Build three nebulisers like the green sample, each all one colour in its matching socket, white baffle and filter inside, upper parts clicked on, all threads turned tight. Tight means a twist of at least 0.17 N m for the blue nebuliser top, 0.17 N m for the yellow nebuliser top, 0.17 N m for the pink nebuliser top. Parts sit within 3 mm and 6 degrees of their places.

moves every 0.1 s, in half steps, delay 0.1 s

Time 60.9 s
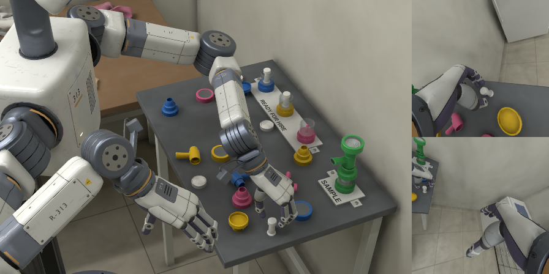C541 R487715433500600500599500487096t515488623i521606624m504606625r487607622l472604602e405697384 L538781500500600500413500550031t515477624i524431626m506430625r490460566l479461560e503727595

Lt500496500i500507500m500505500
Lt500495500i500507500m500505500
L499498502t500495500i500507500m500505500
L499486502t500495500i500507500m500505500
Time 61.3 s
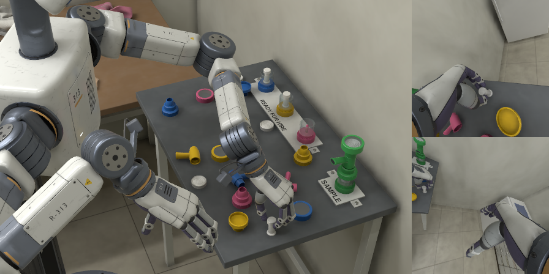C541 R487715433500600500599500487096t515488623i521606624m504606625r487607622l472604602e405697384 L538783500500600500413500550018t515472625i524441626m506437626r490460566l479461560e503728595

L503470506t500500499i500502499m500505500
L513454530m500506500
L523446561t501493498i499505498m500502498e497462561
L531450591t501487498i499507499m500502498r500500497l500500498e489460584
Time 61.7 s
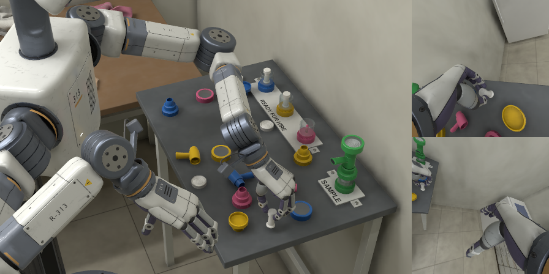C541 R487715433500600500599500487096t515488623i521606624m504606625r487607622l472604602e405697385 L539776504500600500413500550016t515474624i524443625m506441626r490460566l479461560e503726597

L536462606i499507499e479470589
L539472612r500500497l501500497e471476592
L538478614i498507497m500504498r500500497l501500497e465476589
L538478614r500500497e463472585
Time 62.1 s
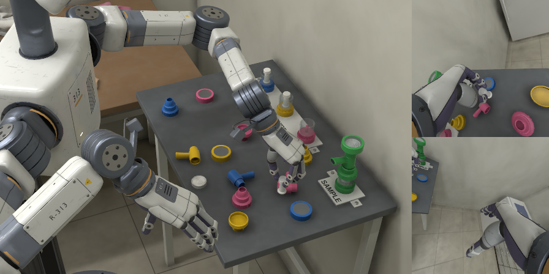C541 R487715433500600500599500487096t515488623i521606624m504606625r487607622l472604602e405697384 L547769528500600500413500550014t514471625i524444626m507439625r490460563l479461557e498718619

L540478615
L540478615t502489497r500500497l500500498
L541478613
L541478613t503489497i498507498r500499497l500500498
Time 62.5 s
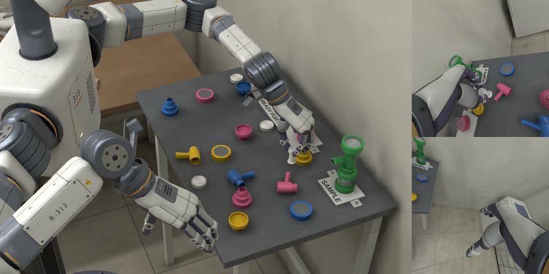C541 R487715433500600500599500487096t515488623i521606624m504606625r487607622l472604602e405697384 L554765548500600500413500550014t514471625i524444626m507440625r490460560l479460554e492715630

L540478615l500499498
L540478615e460482546
L539482612i499508497r500499499e468482535
L538496607e472488528
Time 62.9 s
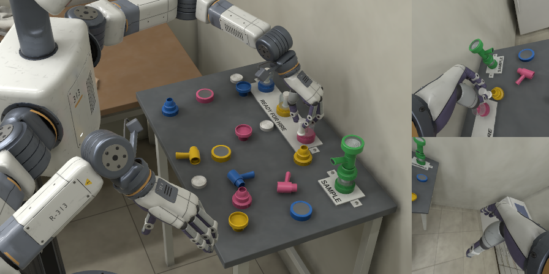C541 R487715433500600500599500487096t515488623i521606624m504606625r487607622l472604602e405697385 L563760573500600500413500550014t515471625i524443626m507440625r490459557l479460552e482711642

L533512595t502488497i498509497m499505498r499499499l500499499
L522526563t502487496r499499499
L510530531t502486496
L502522508r500498499
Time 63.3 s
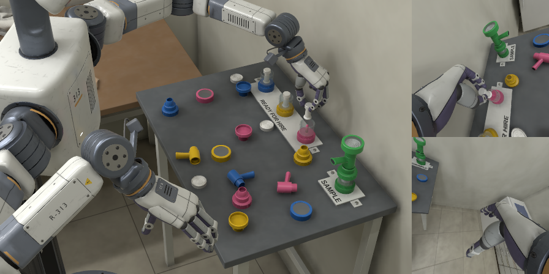C541 R487715433500600500599500487096t515488623i521606624m504606625r487607622l472604602e405697384 L568763586500600500413500550014t515471624i524443626m506440625r490458556l478459551e479711645

Li498510496
hold
hold
hold
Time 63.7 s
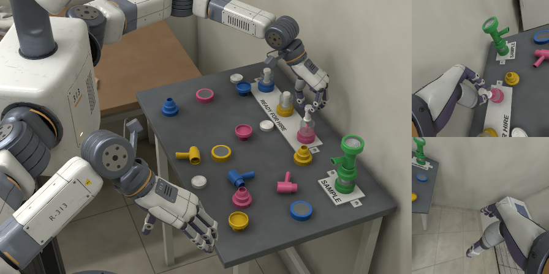C541 R487715433500600500599500487096t515488623i521606624m504606625r487607622l472604602e405697384 L568765587500600500413500550013t514470624i524444626m506440625r490457556l478459551e479712645

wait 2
L501500498
L504500498497500501500
L505502496496500502500
L505502496495500504500
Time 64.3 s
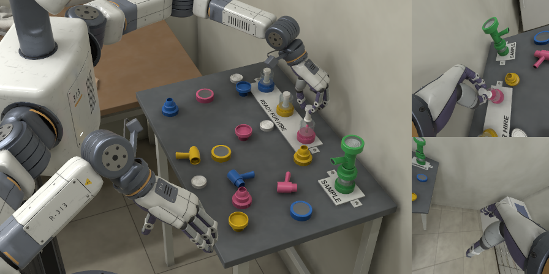C541 R487715433500600500599500487096t515488623i521606624m504606625r487607622l472604602e405697385 L568765587500600499413500550013t514470624i524444626m506440625r490457556l478459551e479712645

L502504497
L501508498
L498512499
L500512500
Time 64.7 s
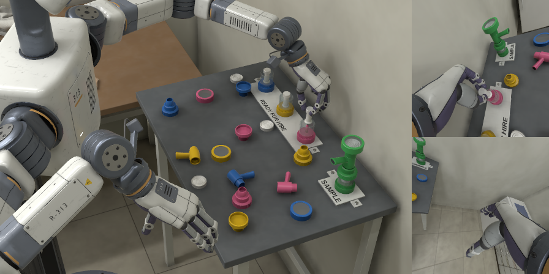C541 R487715433500600500599500487096t515488623i521606624m504606625r487607622l472604602e405697385 L568766586498600498413499550013t514470624i524444626m506440625r490457556l478459551e480713644

L500512500
L500512500
L500514500
L500514500
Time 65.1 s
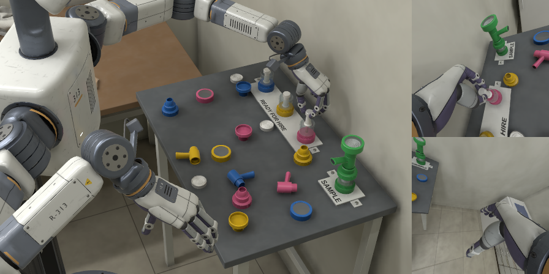C541 R487715433500600500599500487096t515488623i521606624m504606625r487607622l472604602e405697385 L568769586498600498413499550013t514470624i524444626m506440625r490457556l478459551e480714644

L500514500
L500512500t504487497
L500512500
L500512500
